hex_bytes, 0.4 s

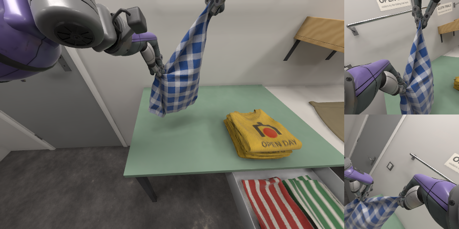R 91 11 346, -19 94 29, -51 -34 79, 0, tips 16 46 123, 21 54 127, 4 45 124, -12 47 122. L -37 151 336, 32 92 23, -18 30 -94, 0, tips 13 -41 125, 22 -48 125, 3 -51 125, -13 -48 121. Base. Head 0 45. Camera 1249, 0 71 71, 100 0 0

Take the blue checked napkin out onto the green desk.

800800800800800800FFA80080080080080080080080080080080080075097993E8BAA5A69FA0A7DCA6089B8116248587FD6BC830809712800800800800800800
